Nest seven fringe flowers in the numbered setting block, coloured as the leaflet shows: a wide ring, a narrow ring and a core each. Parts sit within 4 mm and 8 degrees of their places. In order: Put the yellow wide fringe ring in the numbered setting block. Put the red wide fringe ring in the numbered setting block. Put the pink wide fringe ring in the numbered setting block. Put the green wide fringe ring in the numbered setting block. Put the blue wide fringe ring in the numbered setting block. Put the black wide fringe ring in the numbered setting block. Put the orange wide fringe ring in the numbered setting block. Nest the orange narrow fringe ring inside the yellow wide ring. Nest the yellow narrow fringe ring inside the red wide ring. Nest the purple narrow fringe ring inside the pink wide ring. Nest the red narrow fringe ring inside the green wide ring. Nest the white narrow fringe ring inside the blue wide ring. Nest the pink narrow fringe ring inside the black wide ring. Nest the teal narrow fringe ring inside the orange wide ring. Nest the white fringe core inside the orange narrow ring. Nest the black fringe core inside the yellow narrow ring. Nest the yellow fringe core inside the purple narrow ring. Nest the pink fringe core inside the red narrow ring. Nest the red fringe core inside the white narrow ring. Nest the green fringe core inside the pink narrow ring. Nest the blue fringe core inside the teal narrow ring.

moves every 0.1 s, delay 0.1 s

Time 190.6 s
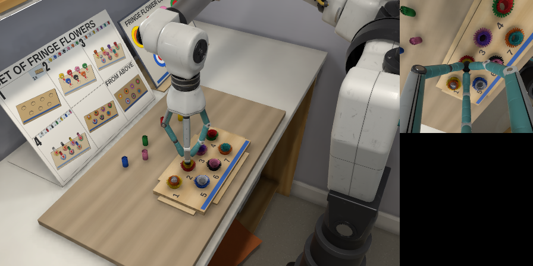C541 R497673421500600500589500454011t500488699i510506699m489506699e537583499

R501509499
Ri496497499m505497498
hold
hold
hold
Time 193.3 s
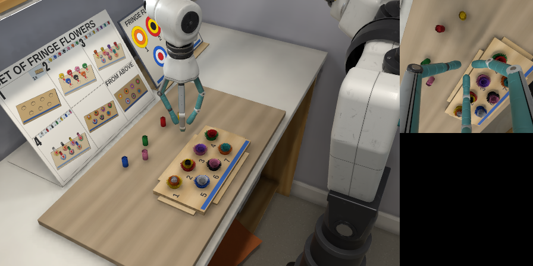C541 R493670451500600499589500454023t500482699i516509700m484509699e556584513

R494512552
R496513538
R498509521
R499505509
hold
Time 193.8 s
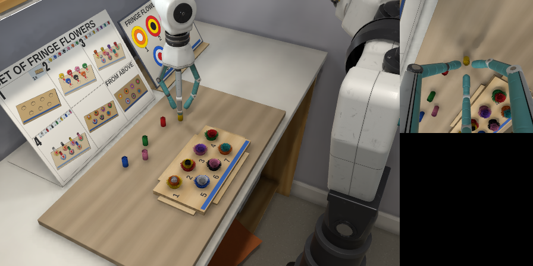C541 R491675471500600500589500454023t500482699i516509700m484509699e565588518

hold
hold
R500503499
R500508499
R500511499
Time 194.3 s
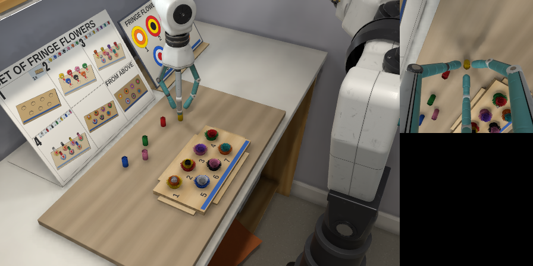C541 R490676472500600500589500454023t500482699i516509700m484509699e565588518

R500510498
R501506498
hold
hold
hold
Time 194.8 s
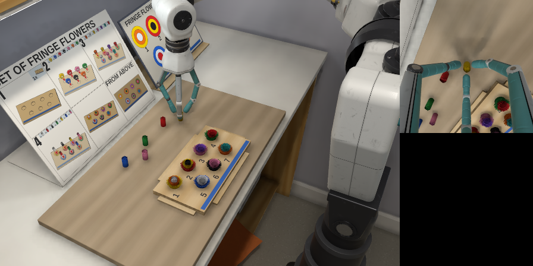C541 R491679472500600500589500454023t500482699i516509700m484509699e565590518

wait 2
R500499499t500505500i495497500m504498500
hold
Rt500505500i495497500m504497500
Rt500505500i495497500m504497500
Rt500505500i495497500m504497500
Rt500502499i496497498m504498498
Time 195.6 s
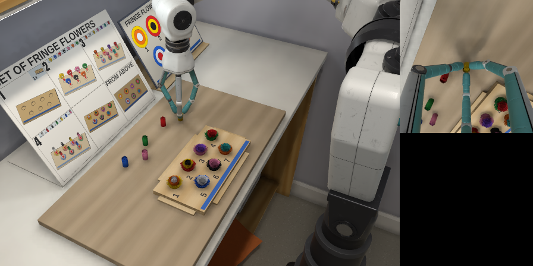C541 R490679472500600500589500454012t500488700i511506700m488507700e565590518

Rt500503498i494496497m506497497
Ri494497497
R501494496e501496500
R503484492m504497499e502490500
R507475481
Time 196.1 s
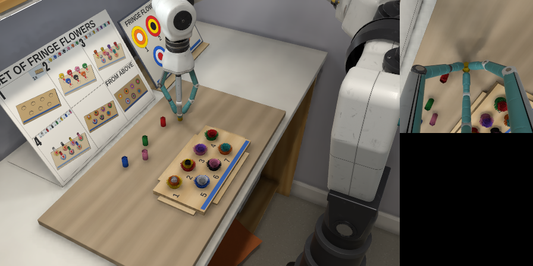C541 R491679472500600500589500454011t500488699i510505700m489506699e565590518

R513469465
R518470451
R522476440i495497498m506497498
R524484436
R525492434
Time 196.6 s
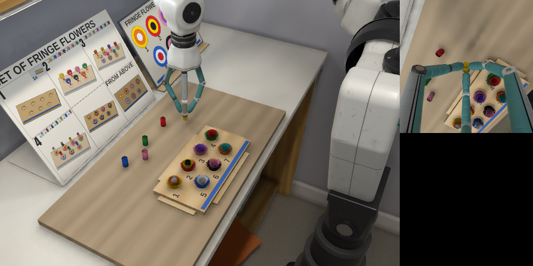C541 R496669459499600500589501454011t500488699i509506700m488506700e562583516

R523499441e474495485
R518505453e478498487
R512507469
R507505483
hold
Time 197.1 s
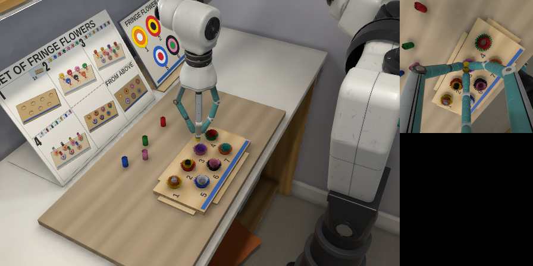C541 R504668437500600501589501454011t500488699i510505700m489506700e552581510

hold
hold
hold
R501505498
R501511498
R501515498
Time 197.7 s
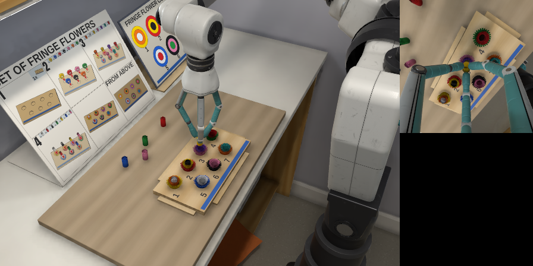C541 R505670436500600500589500454011t500488699i510505700m489506700e551581510

R500515498
R500512499
R500508499
R500505499
hold
